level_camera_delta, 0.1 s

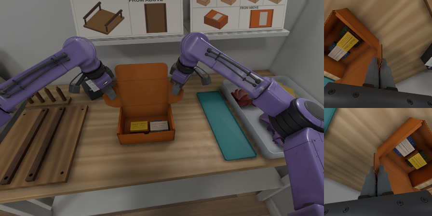R 58 405 494, -19 97 17, -50 5 -86, 7. L -203 405 468, 15 97 20, -68 -5 73, 7. Base. Head -7 46. Camera 1398, 0 72 70, 100 0 0

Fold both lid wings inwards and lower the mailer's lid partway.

R496501491504523502499 L506501491504478499498 B500500500 E499500
